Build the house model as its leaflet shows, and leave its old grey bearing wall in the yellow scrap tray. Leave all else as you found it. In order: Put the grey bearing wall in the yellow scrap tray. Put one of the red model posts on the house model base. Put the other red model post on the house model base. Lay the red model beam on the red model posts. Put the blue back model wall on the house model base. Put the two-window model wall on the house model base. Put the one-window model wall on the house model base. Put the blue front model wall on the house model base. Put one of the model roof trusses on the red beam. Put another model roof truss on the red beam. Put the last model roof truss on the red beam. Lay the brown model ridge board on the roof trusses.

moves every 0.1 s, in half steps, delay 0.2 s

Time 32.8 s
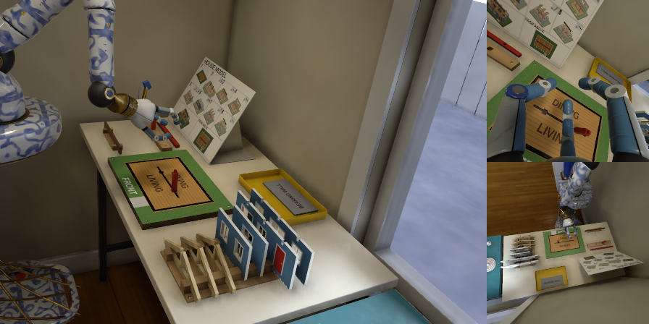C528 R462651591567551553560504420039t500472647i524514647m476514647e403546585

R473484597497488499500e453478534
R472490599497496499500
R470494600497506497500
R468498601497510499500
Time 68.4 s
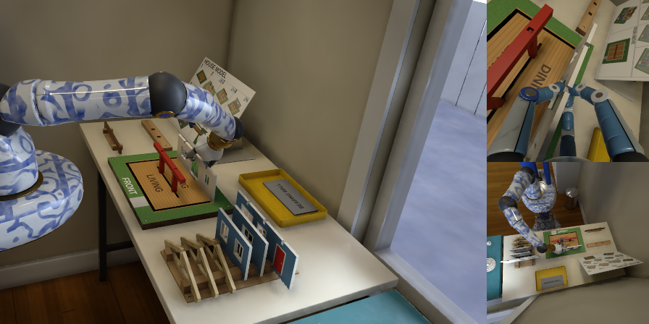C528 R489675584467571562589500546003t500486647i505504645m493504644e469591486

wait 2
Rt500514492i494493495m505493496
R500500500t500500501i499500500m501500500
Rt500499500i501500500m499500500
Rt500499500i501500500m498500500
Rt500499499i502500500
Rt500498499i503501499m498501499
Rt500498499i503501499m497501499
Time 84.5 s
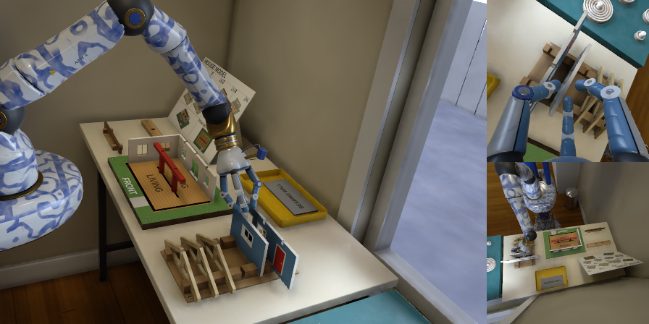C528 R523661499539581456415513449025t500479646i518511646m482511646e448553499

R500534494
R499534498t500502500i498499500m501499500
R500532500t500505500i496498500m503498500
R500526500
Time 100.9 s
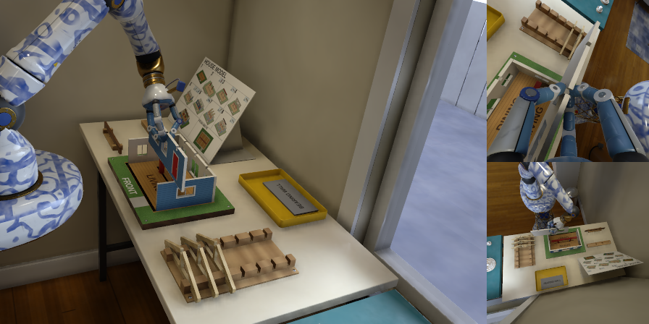C528 R464641545532573440411503455003t500488646i505506643m495506644e430546518

R418512557500500500500
R429526551502500499500
R456558532502500499500e500542540
R483586517
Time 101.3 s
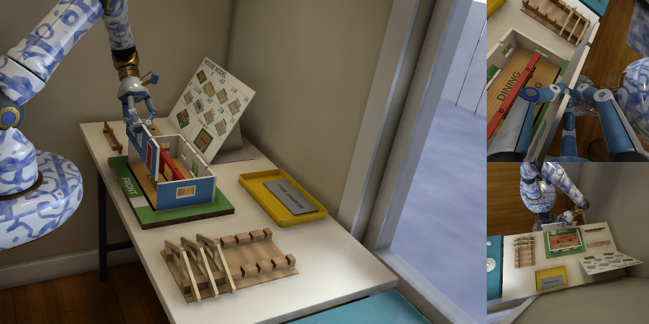C528 R445643558534573440411504454003t500488646i506506643m495506644e424550528

R500594506
R503586503502498499500
R504566501502498499500
R504544499
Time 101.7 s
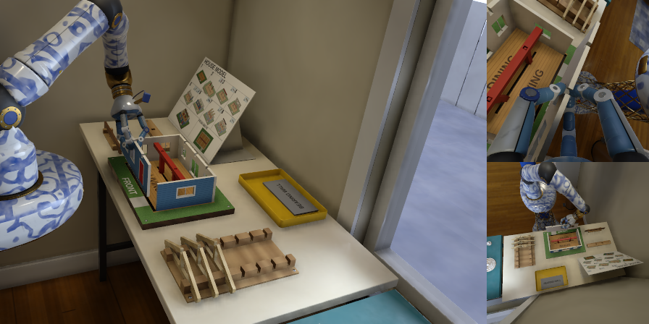C528 R441661562534573440411504454003t500488646i505506643m495506644e425561537

R502520499
R500504500
hold
hold
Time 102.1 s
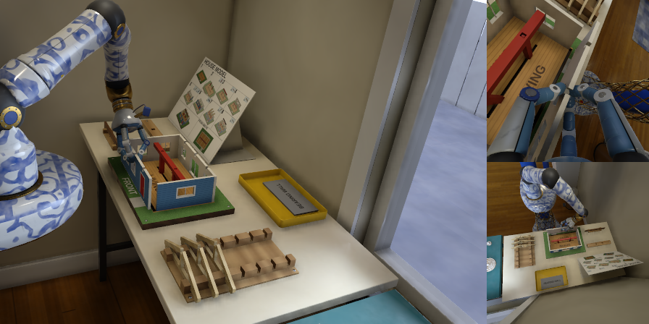C528 R442669562534573441411504454003t500488646i505506643m495506644e426567540

R511498507503500501500
R522498514505500502500
R519502510
R510508505
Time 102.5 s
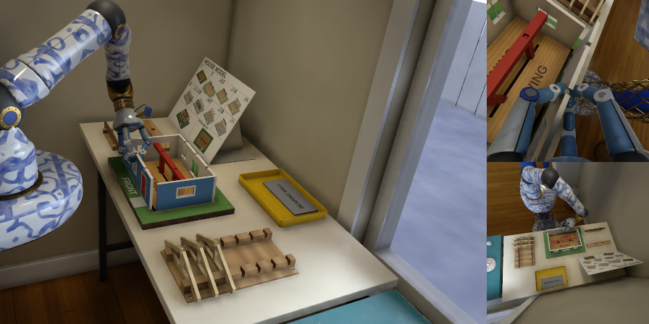C528 R444669563534574442411504454003t500488646i505506643m495506644e426567540

R503512501
R501512497
R504506494
R506504492
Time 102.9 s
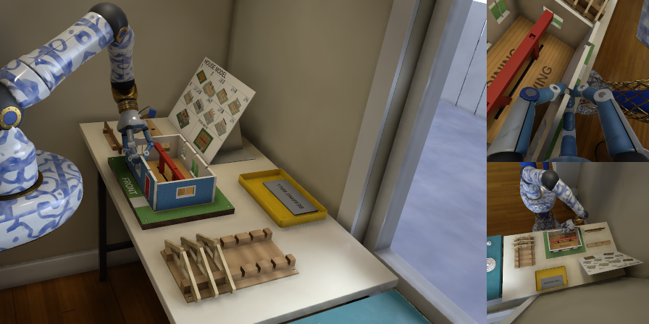C528 R446671564533575443411504454003t500488646i505506643m495506644e427569540

R502504495499498498500
R500506500497498497500
R497510503495500498500
R495512504
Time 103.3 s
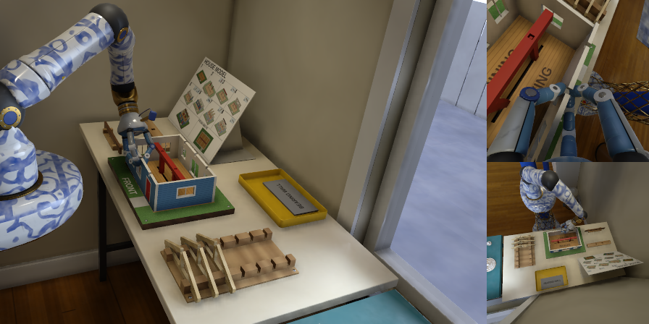C528 R446672563535574443412505453003t500488646i505506643m495506643e428569540

R497512503497500499500
R499508503
R500506500
R500502500
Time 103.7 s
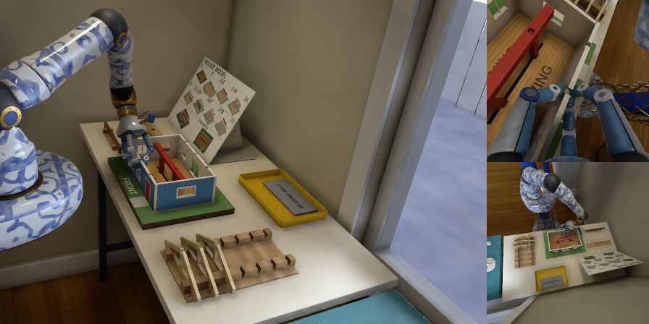C528 R446675564535572441412504453003t500488646i505506643m495506644e427573542

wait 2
R499502498502500499500t500510495i490493494m510493494
R499500498t500500501i499500500m501500500
Rt500499500i501500500m499500500
Rt500499499i501501499m499501499
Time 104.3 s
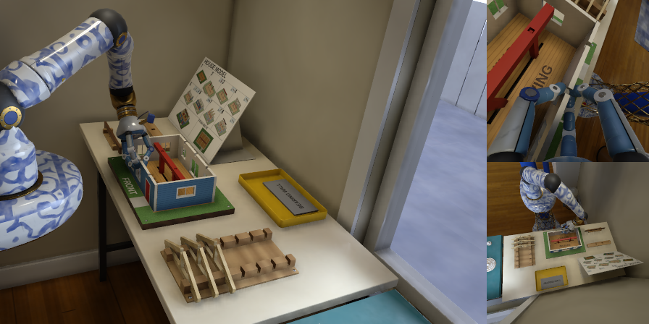C528 R446675564536572441412505453003t500487646i506506644m495506644e427573543

Rt500499499i501501499m499500499
hold
Rm499500500
hold
R498490501t500495500i505502501m493503501
R498472501t500494500i508502502m490503502
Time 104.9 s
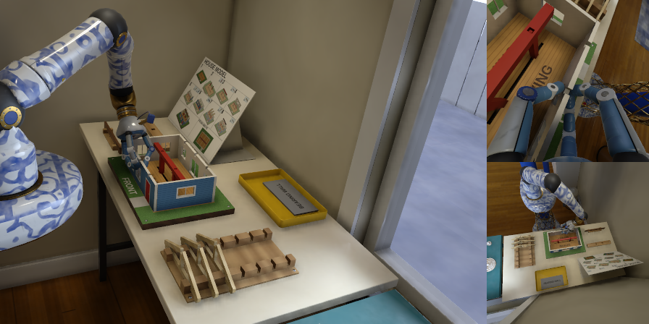C528 R446675564536573441412505453009t500485646i508508643m493508644e427573542

R504450488499496498500i508502502
R514434467499490496500i506501502m495501502
R520434448496482495500
R525444434494472494500i502501501m498500501
